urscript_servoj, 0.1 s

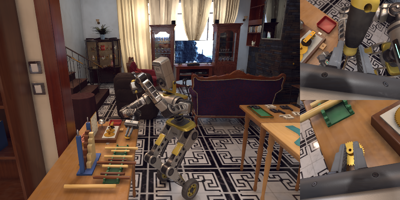R joints 61 21 -69 112 -155 72 52, 505 47 817, 71 42 -57, 51 -86 0, 14. L joints 98 19 -40 73 -58 104 -26, 397 21 1135, -27 -72 -63, -95 29 8, 26. Torso joints 233. Base. Camera 1307 1345 1553, -59 -75 -29, -78 62 -2
servoj([1.0594, 0.3645, -1.2010, 1.9523, -2.7124, 1.2593, 0.9016]) # right
rq_move(222) # right
servoj([1.7072, 0.3231, -0.6965, 1.2807, -1.0063, 1.8164, -0.4543]) # left
rq_move(194) # left
set_torso([0.233])
set_base([0.000, 0.000, 0.0000])

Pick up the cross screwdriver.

servoj([1.0600, 0.3646, -1.2011, 1.9527, -2.7104, 1.2606, 0.9014]) # right
rq_move(255) # right
servoj([1.7049, 0.3280, -0.6955, 1.2880, -1.0055, 1.8128, -0.4492]) # left
rq_move(217) # left
